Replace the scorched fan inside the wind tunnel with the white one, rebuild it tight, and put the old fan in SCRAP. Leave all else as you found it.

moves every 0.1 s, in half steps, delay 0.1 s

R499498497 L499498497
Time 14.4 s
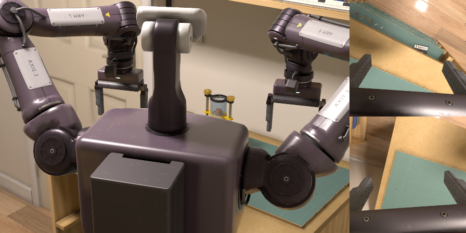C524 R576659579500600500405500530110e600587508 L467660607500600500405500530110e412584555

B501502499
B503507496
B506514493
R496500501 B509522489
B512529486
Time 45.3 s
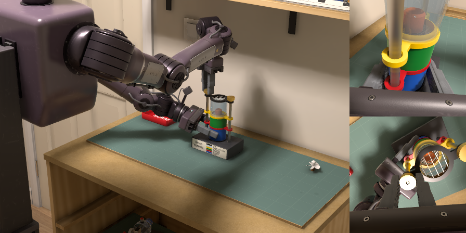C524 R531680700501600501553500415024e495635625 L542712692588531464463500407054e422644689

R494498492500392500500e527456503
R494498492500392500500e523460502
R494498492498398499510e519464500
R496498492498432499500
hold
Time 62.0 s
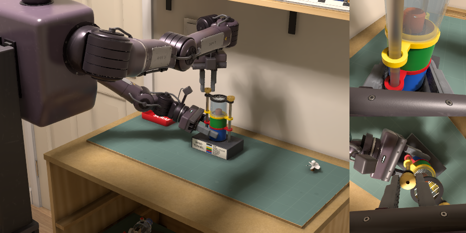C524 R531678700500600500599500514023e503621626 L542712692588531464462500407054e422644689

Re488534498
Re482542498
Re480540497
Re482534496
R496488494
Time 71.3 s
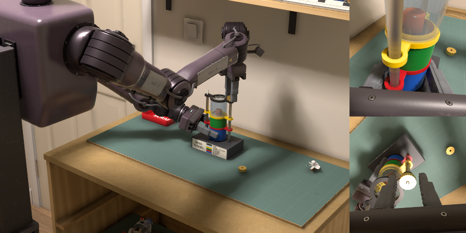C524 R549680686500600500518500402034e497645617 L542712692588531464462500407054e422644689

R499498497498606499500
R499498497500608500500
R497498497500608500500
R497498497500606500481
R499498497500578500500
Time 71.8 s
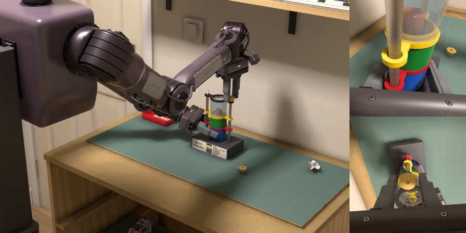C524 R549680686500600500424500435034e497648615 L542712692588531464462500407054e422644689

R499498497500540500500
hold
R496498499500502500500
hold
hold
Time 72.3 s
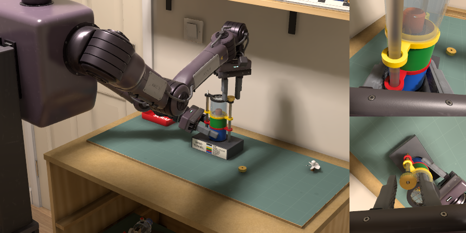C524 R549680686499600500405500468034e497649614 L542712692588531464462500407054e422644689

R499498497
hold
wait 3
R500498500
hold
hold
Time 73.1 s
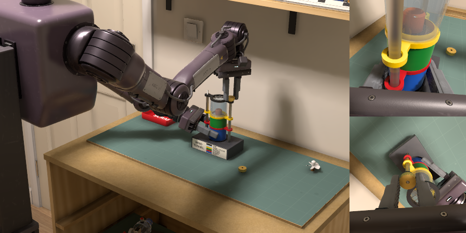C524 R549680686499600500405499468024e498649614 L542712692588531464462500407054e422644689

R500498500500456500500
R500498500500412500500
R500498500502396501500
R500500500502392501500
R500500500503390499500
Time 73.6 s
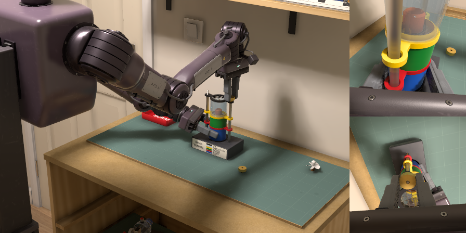C524 R549680686499600500435499424024e497648615 L542712692588531464463500407054e422644689

R500500500503388499500
R502498501502388501500
R502500501502390501500e513478506
R500500500503392499500
R500500500503390499500
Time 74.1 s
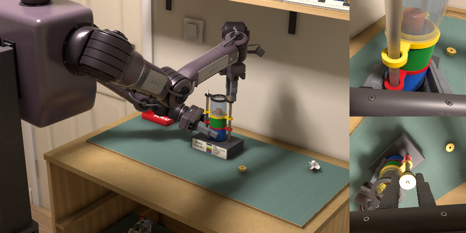C524 R549680686499600499533499406024e499643618 L542712692588531464463500407054e422644689

R500500500502390501500
R500500500502390501500
R500500500502390501500
R500500500502398501510
R498500499502430501500
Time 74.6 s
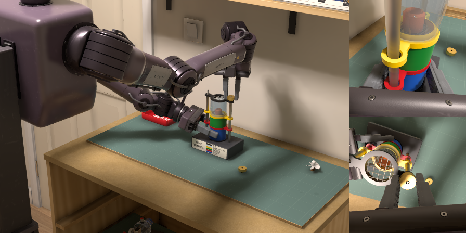C524 R549680686500600499598500481024e503635619 L542712692588531465463500407054e422644689

R499500497502474501500
R497500497503534499500
R495498496501582498500
R493496495500602500500
R495496496500606500500
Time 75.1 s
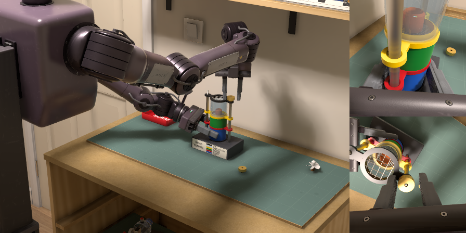C524 R549680686500600500598500481034e503635619 L542712692588531464462500407054e422644689

R495498496500606500500
R497498497501608498500
R497498497501608498500
R497498497500606500500
R497498497500606500500
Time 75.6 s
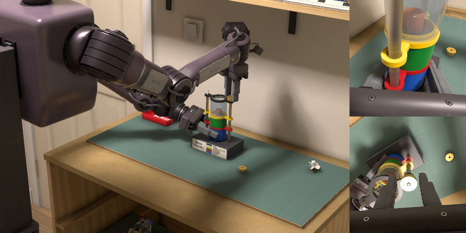C524 R549680686500600500532500405034e498644618 L542712692588531464462500407054e422644689

R497498497498608499500
R497498497498608499500
R497498497500606500500
R499498497500606500500
R499498497500602500481
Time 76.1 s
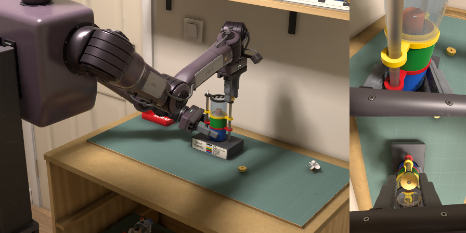C524 R549680686500600500435500424034e497648615 L542712692588531464462500407054e422644689

R497500497500566500500
hold
R499498497500466500500
R498496499500418500500
R498496499503396499500
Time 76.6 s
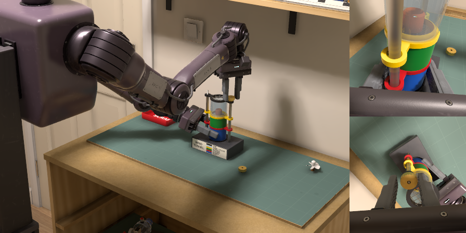C524 R549680686499600500411499455025e498648615 L542712692588531464463500407054e422644689

R500496500502390501500
R500496500500390500500
R500496500500390500500
R500496500502388501500e512480508
R500496500502388501500
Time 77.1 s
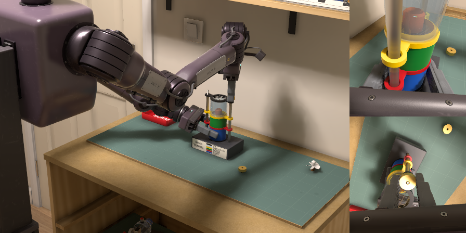C524 R549680686500600499491499400024e498645617 L542712692588531464463500407054e422644689

R500496500503390499500
R500496500503390499500
R500496500502390501500
R500496500502390501500
R500498500502390501500
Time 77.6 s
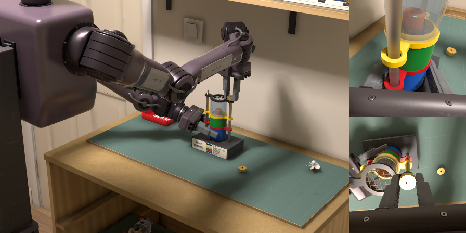C524 R549680686500600499587500451024e502637619 L542712692588531464463500407054e422644689

R498498499502396501510
R499498497502430501500
R499498497502468501500
R499498497503488499500
hold
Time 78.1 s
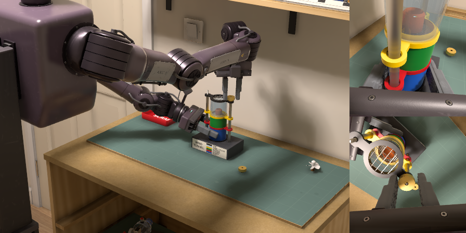C524 R549680686499600499599501512034e506631619 L542712692588531464463499407054e422644689

hold
hold
hold
R493496495
R493496495500506500500
R492496493500544500500
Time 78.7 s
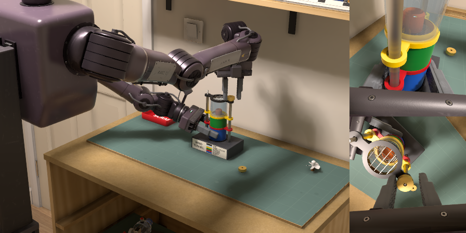C524 R550680686500600500599500514034e506632619 L542712692588531464462500407054e422644689

R489496490499584502500e475534500
R491496490500602500500
R494496494500606500500
R497496497500606500500
R497498497498608499500
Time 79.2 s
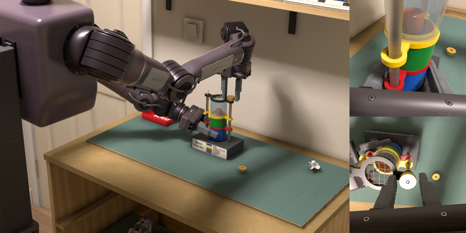C524 R549680685499600500582501443034e499640619 L542712692588531464462500407054e422644689

R497498497498608499500
R497498497501606498500
R497498497501606498500
R497498497498608499500
R499498497498608499500
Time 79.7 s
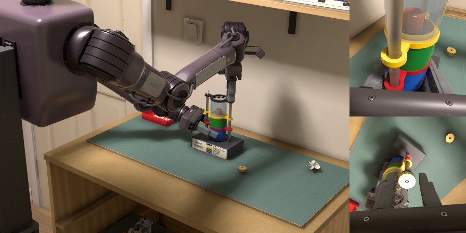C524 R548680685500600500482500402034e497647616 L542712692588531464462500407054e422644689

R499498497500608500500
R497498497500608500500
R496498499500600500481
R498498499500566500500
R499498497500522500500
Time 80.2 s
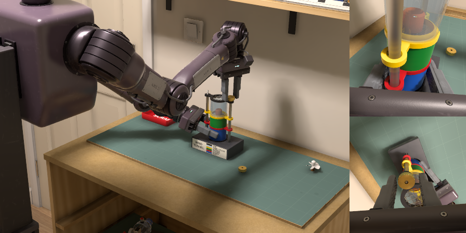C524 R548680685499600500411499455034e497649614 L542712692588531464462500407054e422644689

R497498497500464500500
R497498497500418500500
R495498496500396500500
R495498496500390500500
R495498496500390500500
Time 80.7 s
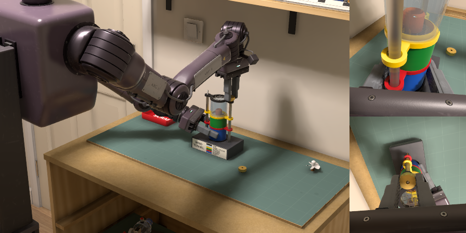C524 R549679686500600500435500424023e497648615 L542712692588531464462500407054e422644689

R495498496500390500500
R495498496500390500500
R495498496499390502500
R495498496499390502500
R495498496499390502500
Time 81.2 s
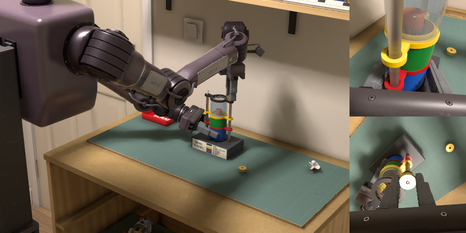C524 R549679686500600500542500409023e498642618 L542712692588531464462500407054e422644689

R495498496499390502500e521470505
R495498496500390500500
R495498496502392501500
R495498496501398503510
R496498494499432502500
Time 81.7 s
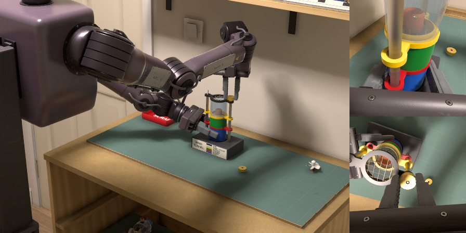C524 R549679686500600500600500492023e503634620 L542712692588531464462500407054e422644689

R496498494500478500500
R496498494500536500500
R496498494500584500500
R495498496500604500500
R495496496500608500500
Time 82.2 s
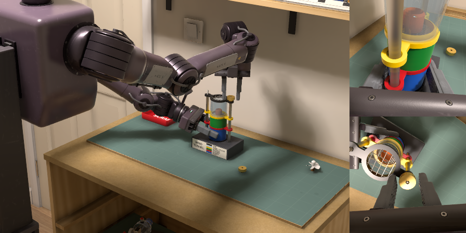C524 R549680686499600500598500481033e502636620 L542712692588531464462500407054e422644689

R495496496501608498500
R496496499501608498500
R496498499500606500500
R497498497500606500500
R497498497498608499500
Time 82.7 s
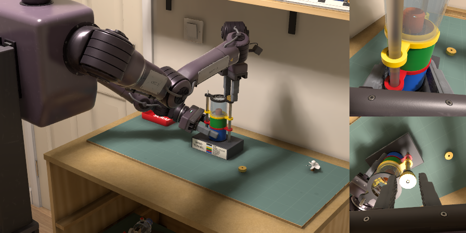C524 R549679686499600500533500406033e498644618 L542712692588531464462500407054e422644689

R497498497498608499500
R499498497500608500500
R499498497500606500500
R497498497500606500500
R497498497498600499482
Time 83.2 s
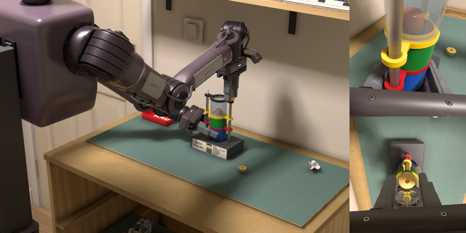C524 R549679685499600500435499424033e497648615 L542712692588531464462500407054e422644689

R499498497498568499500
R499498497501530498500
hold
R495498496500500500500
hold
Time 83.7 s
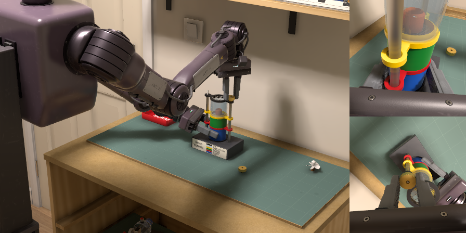C524 R549679686500600500405500468024e497649614 L542712692588531464462500407054e422644689

hold
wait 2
R495498496500454500500
R495498496500410500500
R495498496500394500500
R495498496500390500500
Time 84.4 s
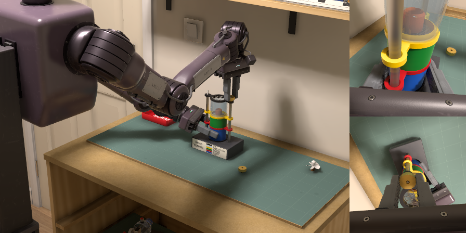C524 R549679686500600500427500432024e497649614 L542712692588531464462500407054e422644689

R495498496500388500500
R495498496499388502500
R495498496499388502500
R495498496500388500500
R495498496500388500500
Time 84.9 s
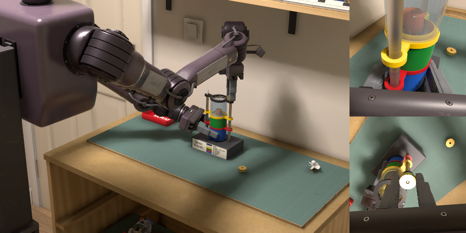C524 R549679686500600500522500403024e497645617 L542712692588531464462500407054e422644689

R495498496499388502500e519472507
R495498496499390502500
R495498496500392500500
R495498496500392500500
R495498496500398500510
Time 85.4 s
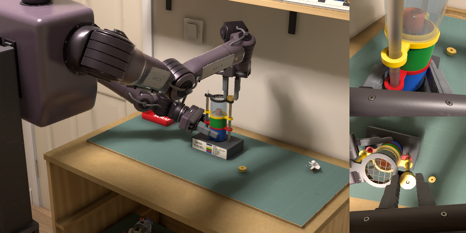C524 R549679686500600500596500472024e500638620 L542712692588531464462500407054e422644689

R495498496500434500500
hold
R495498496500534500500
R496496494500584500500
R495496496500604500500
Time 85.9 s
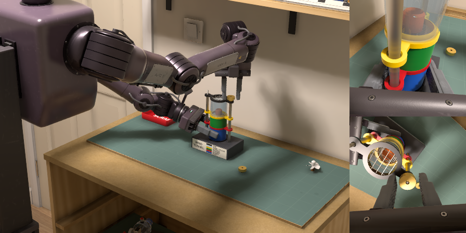C524 R549680686500600500600500491034e503634620 L542712692588531464462500407054e422644689

R495496496500608500500
R495496496500608500500
R497498497501606498500
R497498497501606498500
R497498497500608500500
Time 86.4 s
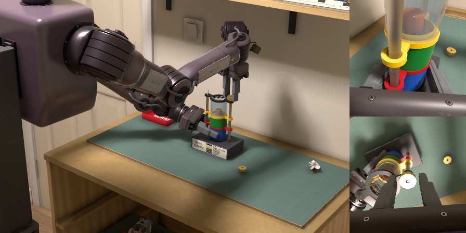C524 R549679685500600500543500410034e498643618 L542712692588531464462500407054e422644689

R497498497498608499500
R499498497498608499500
R499498497500608500500
R499498497500606500500
R497500497500606500500
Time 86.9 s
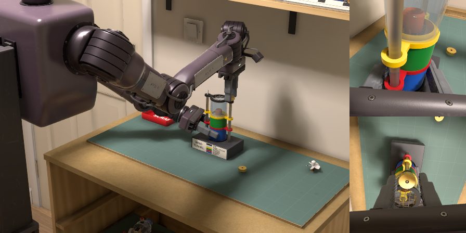C524 R549679685499600500443500418034e497647616 L542712692588531464462500407054e422644689

R497498497500602500481
R496498499500568500500
R498498499498522499500
R499498497500464500500
R497496497500416500500
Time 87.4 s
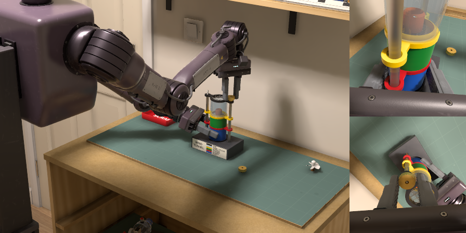C524 R549679686500600500408500461024e497649614 L542712692588531464462500407054e422644689

R495496496500396500500
R495496496500392500500
R495496496502390501500
R495498496502390501500
R495498496500390500500
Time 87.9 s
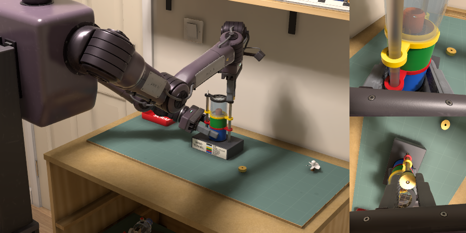C524 R549679686500600500492500400023e497646617 L542712692588531464462500407054e422644689

R495498496500390500500
R495498496499390502500
R495498496499390502500e521470507
R497498497500390500500
R497498497500390500500
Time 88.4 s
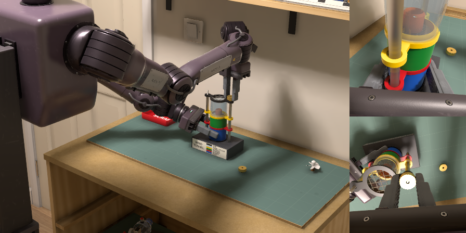C524 R549679686500600500576500435023e499641619 L542712692588531464463500407054e422644689

R497498497500392500500
R495498496500400500510
R495498496500434500500
R495498496500470500500
R495498496500490500500
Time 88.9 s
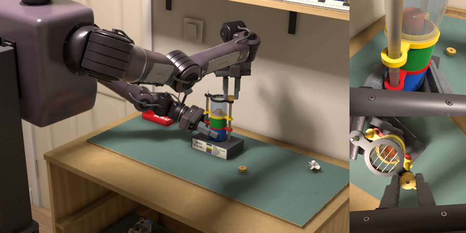C524 R549679685500600500599500512023e504633620 L542712692588531464462500407054e422644689

hold
hold
hold
hold
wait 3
R492494493
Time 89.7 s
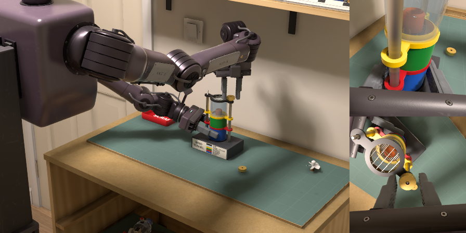C524 R549680686500600500599500515033e505632620 L542712692588531464462500407054e422644689

hold
hold
R494496494
hold
R494496494500504500500
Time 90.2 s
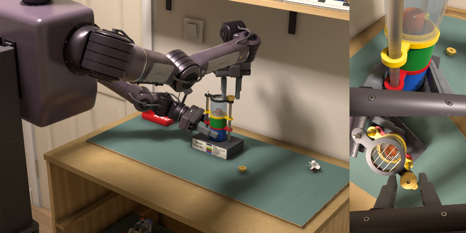C524 R549679685500600500599500515033e504633620 L542712692588531464462500407054e422644689

R496496494500536500500
R495496496500578500500
R495496496500600500500
R495496496500606500500
R495498496500606500500
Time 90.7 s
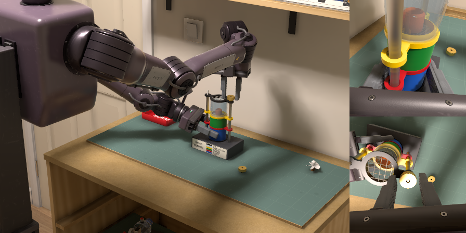C524 R548679685499600500584500446033e500639620 L542712692588531464462500407054e422644689

R495498496500606500500
R497498497501608498500
R497498497499608497500
R497498497498606499500
R497498497500608500500
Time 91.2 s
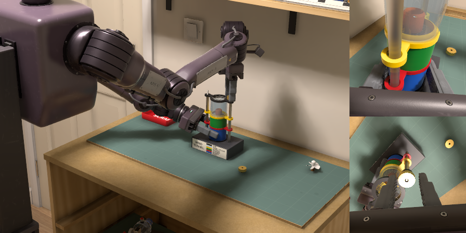C524 R548679685500600500506500400033e497645618 L542712692588531464462500407054e422644689

R499498497500608500500
R499498497500608500500
R497498497500606500500
R497498497500604500482
R499498497498574499500
